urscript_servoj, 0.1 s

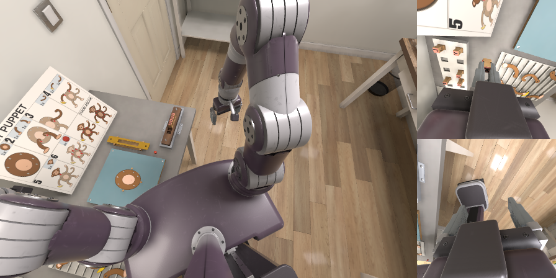R joints 12 10 28 122 0 20 -12, 332 -246 125, 0 0 -100, 0 -100 0, 94. L joints 55 19 32 100 -1 29 -84, 269 484 114, 0 1 -100, -50 -86 -1, 13. Torso joints 769. Base. Camera -4 -23 762, 38 -17 -91, -40 -92 0
servoj([0.2086, 0.1820, 0.4818, 2.1352, -0.0051, 0.3434, -0.2040]) # right
rq_move(0) # right
servoj([0.9514, 0.3264, 0.5556, 1.7470, -0.0158, 0.5012, -1.4647]) # left
rq_move(220) # left
set_torso([0.769])
set_base([0.000, 0.000, 0.0000])

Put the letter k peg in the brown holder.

servoj([0.2097, 0.1817, 0.4819, 2.1356, -0.0018, 0.3431, -0.2080]) # right
servoj([0.8289, 0.2475, 0.5932, 1.8485, -0.0004, 0.4504, -1.3626]) # left
rq_move(255) # left
set_base([0.000, 0.000, 0.0003])
